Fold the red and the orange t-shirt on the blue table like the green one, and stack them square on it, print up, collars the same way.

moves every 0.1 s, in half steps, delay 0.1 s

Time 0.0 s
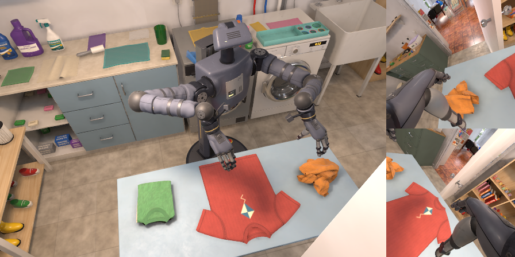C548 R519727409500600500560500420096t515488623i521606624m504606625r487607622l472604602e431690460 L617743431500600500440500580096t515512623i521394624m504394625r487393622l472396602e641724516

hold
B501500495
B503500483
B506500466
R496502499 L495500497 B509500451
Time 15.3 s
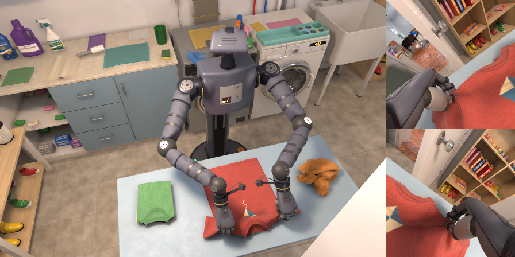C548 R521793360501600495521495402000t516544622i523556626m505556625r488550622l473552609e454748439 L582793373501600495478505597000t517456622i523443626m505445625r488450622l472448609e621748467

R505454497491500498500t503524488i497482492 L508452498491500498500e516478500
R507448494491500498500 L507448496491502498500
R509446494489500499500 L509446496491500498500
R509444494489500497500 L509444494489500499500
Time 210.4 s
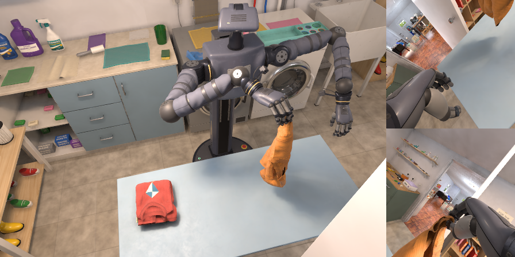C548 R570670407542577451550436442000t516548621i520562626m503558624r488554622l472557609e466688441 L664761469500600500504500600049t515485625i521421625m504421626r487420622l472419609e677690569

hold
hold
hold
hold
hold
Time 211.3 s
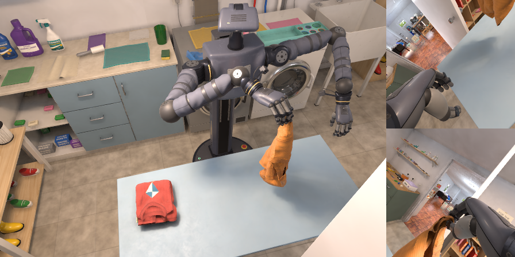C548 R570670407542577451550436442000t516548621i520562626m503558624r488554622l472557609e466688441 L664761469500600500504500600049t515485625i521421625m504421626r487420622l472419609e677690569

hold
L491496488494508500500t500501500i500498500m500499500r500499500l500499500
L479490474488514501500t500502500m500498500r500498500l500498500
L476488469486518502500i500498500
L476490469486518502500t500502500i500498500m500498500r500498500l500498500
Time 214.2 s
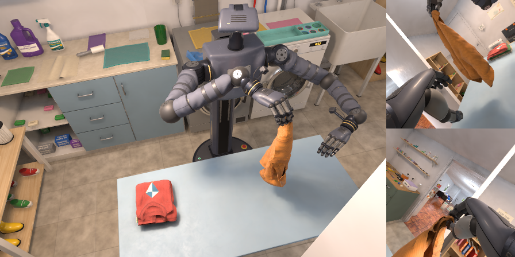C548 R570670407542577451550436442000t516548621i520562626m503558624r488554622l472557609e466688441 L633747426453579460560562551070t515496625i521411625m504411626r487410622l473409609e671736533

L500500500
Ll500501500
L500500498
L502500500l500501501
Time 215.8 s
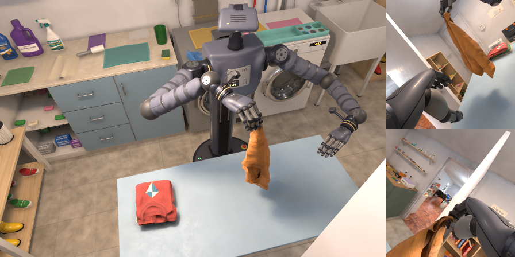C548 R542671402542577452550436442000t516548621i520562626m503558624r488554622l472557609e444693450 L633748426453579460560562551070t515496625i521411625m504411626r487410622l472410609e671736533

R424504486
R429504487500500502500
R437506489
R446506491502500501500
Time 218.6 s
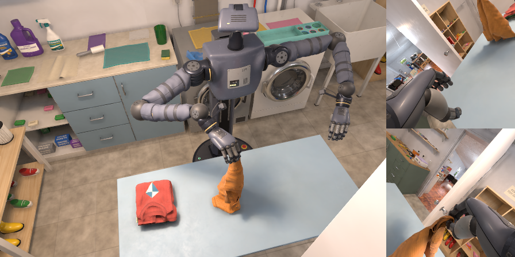C548 R529716400528591468559457431000t516548621i520562626m503558624r488554622l472557609e429706463 L654754457491596475533526591057t515489625i521417625m504417625r487417622l472413609e678696566

R552552511506500507500 L525506535514484497500t500499500i500501500m500501500l500503500
R557552512508500506500 L523508533512484497500t500495500i500504500m500503500r500501500
R559554512508500506500 L522508531512484497500t500502500i500501500r500501500l500501500
R559556514508500506500 L520506528512486497500t500502500r500501500
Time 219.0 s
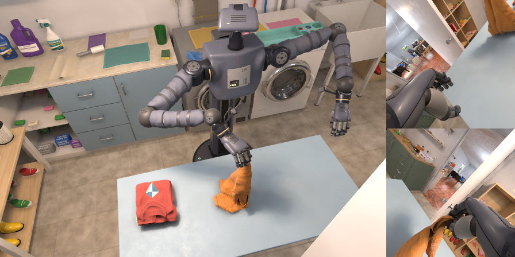C548 R540727403524593473561464429000t516548621i520562626m503557624r488554622l472557609e437711456 L659756465496599484522517596049t515484625i521420625m504419625r487419622l472417609e676685569

R559556514508500506500 L516504523510490498500r500501500l500501500
R559556514506500507500e552518470 L513504519508492498500t500501500
R559558514506500507500 L510504514506492499500
R561556513505500505500 L507502511
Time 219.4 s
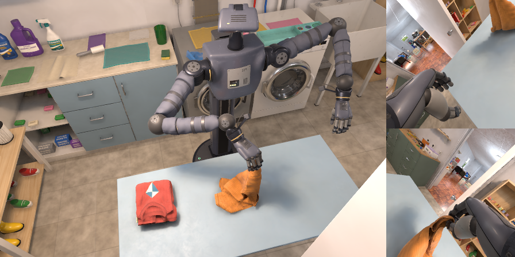C548 R553740406519596477563470428000t516548621i520562626m503557624r488554622l472557609e448716449 L663757470499600490514510598051t515486625i521420625m504420625r487419622l472418610e674678570

R561558513507500504500 L503500505502498501500
R559556514508500506500
R557556514508500506500 L500500500
R559556514505500505500
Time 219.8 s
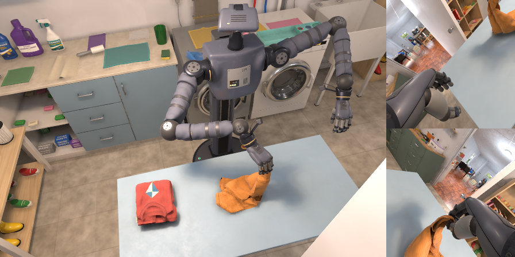C548 R566752409515597483564477426000t516548621i520562626m503557624r488554622l472557609e461722444 L664757471498600492512509599051t515486625i521420625m504420625r487419622l472418610e674676570

R559558514505500505500
R557558514505500505500
R557558514508500506500e563520496
R559558514508500506500e565518498
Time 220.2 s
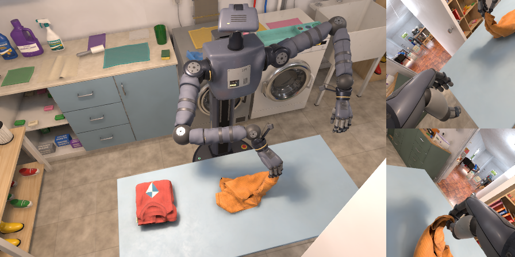C548 R579765412511599488565484425000t516548621i520562626m503557624r488554622l472557609e475728442 L664757471499600492513509599051t515486625i521420625m504420625r487419622l472418609e674676570

R559556514505500505500e565520502
R559558514505500505500
R559558514505500505500
R559558514505500505500
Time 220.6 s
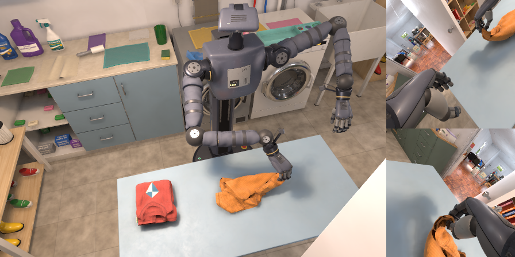C548 R591778415506600493565491425000t516548621i520562626m503557624r488554622l472557609e489732443 L664757471499600492513509599051t515486625i521420625m504420625r487419622l472418610e674676570

R560560516505500505500
R560560516505500505500
R562558515505500505500
R561558513505500505500e575510526
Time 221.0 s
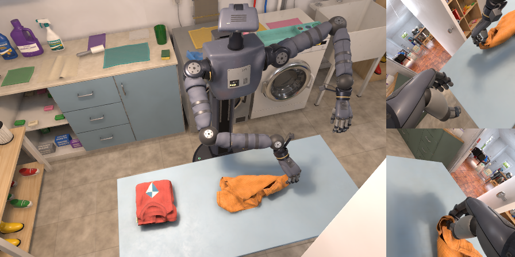C548 R604791419502600497565497424000t516548621i520562626m503557624r488554622l472557609e505738447 L664757471499600492513509599051t515486625i521420625m504420625r487419622l472418610e674676570

R546546511505500503500
R522522507
hold
hold
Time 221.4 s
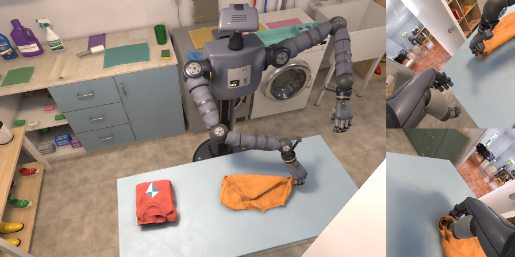C548 R612799421500600500565500424000t516548621i520562626m503557624r488554622l472557609e517739452 L664758471498600492513509599051t515486625i521420625m504420625r487419622l472418610e674676570

hold
hold
hold
hold
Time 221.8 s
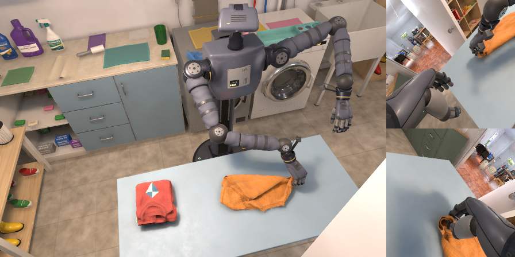C548 R612799421500600500565500424000t516548621i520562626m503557624r488554622l472557609e516739452 L664757471498600492513509599051t515486625i521420625m504420625r487419622l472418610e674676570

L499498502
hold
hold
hold
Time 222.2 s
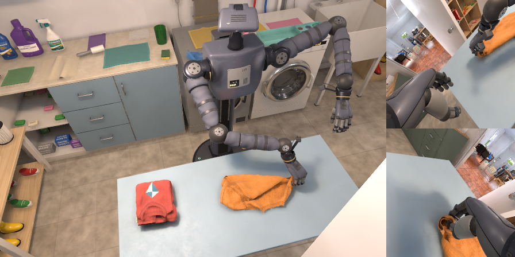C548 R612799421500600500565500424000t516548621i520562626m503557624r488554622l472557609e516739451 L664757472499600491513509599051t515486625i521420625m504420625r487419622l472418610e674676570

R502478500498500499500
R504454501495500495500e492476484
R504444501493500496500e491470482
R504444501495500495500e492476485
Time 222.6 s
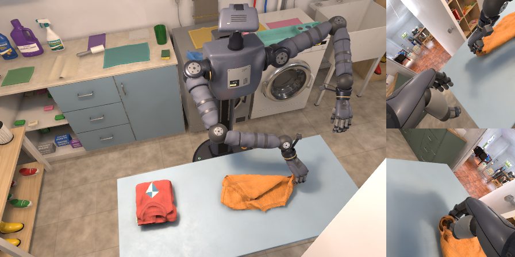C548 R613793421502600497565497424000t516548621i520562626m503557624r488554622l472557609e515737450 L664757472498600492513509599051t515486625i521420625m504420625r487419622l472418610e674676570

R504444501494500493500e493480487
R504444501492500494500e493478487
R506444500493500496500e498470486
R507442502495500495500e497468486
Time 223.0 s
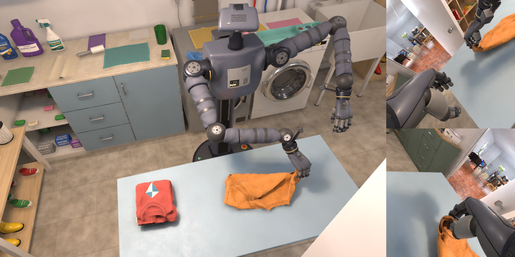C548 R614780421507599492565490425000t516548621i520562626m503557624r488554622l472557609e514732447 L664757472498600492513509599051t515486625i521420625m504420625r487419622l472418610e674676570

R507440502494500493500e495474489 L500500500
R505440503492500494500e496478491
R504442501492500494500e498478490
R506440500492500494500
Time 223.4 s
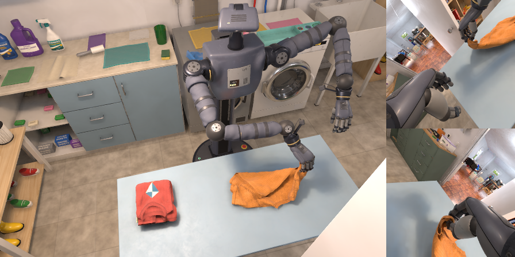C548 R616768421511599487565483426000t516548621i520562626m503557624r488554622l472557609e513726444 L664757472498600492513509599051t515486625i521420625m504420625r487419622l472418610e674676570

R506438500492500494500
R507438502492500494500
R505436503492500494500
R507434502492500492500e502470493
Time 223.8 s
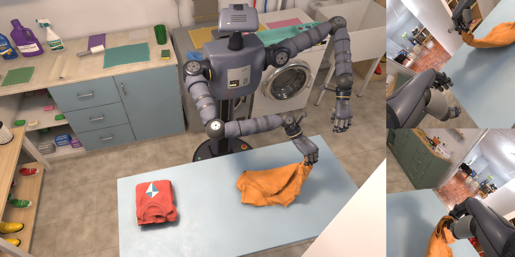C548 R617755421516597481563476427000t516548621i520562626m503557624r488554622l472557609e513722443 L664757471498600491513509599051t515486625i521420625m504420625r487419622l472418610e674676570

R507432502492500492500
R507432502492500492500
R509430502492500492500
R509428502490500492500
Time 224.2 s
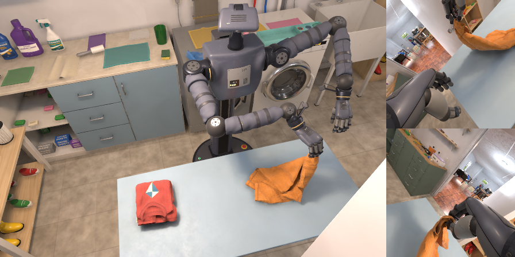C548 R619740422522595475562467428000t516548621i520562626m503557624r488554622l472557609e513716442 L664757471498600492513509599051t515486625i521420625m504420625r487419622l472418610e674676570

R509426502490500492500e505466497
R507428502490500492500e505462497
R507428502492500492500
R507428502492500492500
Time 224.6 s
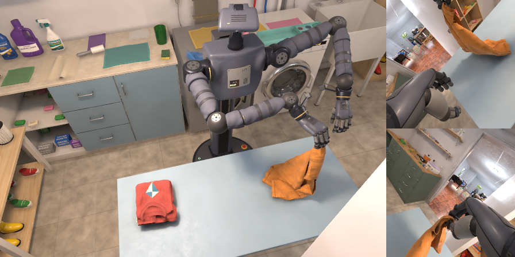C548 R621724422527591468559459431000t516548621i520562626m503557624r488554622l472557609e515709441 L664757472498600492513509599051t515486625i521420625m504420625r487419622l472418610e674676570

R507430502490500492500
R507432502490500492500
R505436503492500492500e506470500
R504438501492500492500e500468500
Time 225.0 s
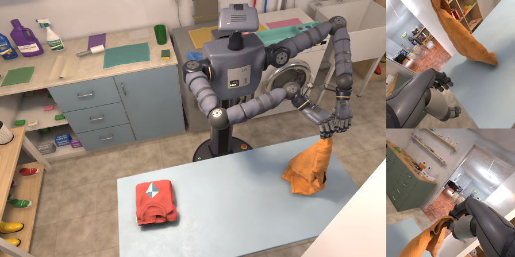C548 R623709422532587462557451434000t516548621i520562626m503557624r488554622l472557609e516703441 L664757471498600492513509599051t515486625i521420625m504420625r487419622l472418609e674676570

R502436501492500492500 Le500504502
R503436503492500492500e500458502
R503436503490500492500e497446503
R502432501490500492500e495452503
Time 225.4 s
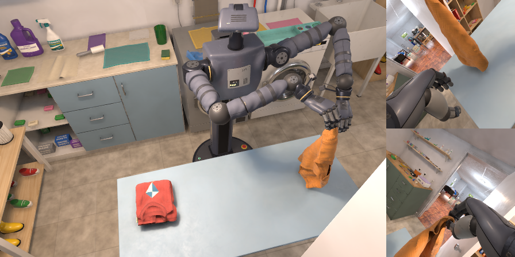C548 R624695422537582457554443437000t516548621i520562626m503557624r488554622l472557609e517695441 L664757471498600492513509599051t515486625i521420625m504420625r487419622l472418610e674677571

R500440502492500494500e499468504
R500446502492500494500e499474504
R500460502495500495500
R500474500497500497500
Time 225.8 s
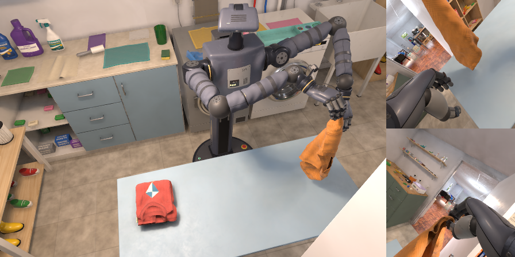C548 R624682422541578452551437441000t516548621i520562626m503557624r488554622l472557609e516687442 L664757472498600492513509599051t515486625i521420625m504420625r487419622l472418610e674677571

R494490500
R487502497
R476512494
R465516492502500501500
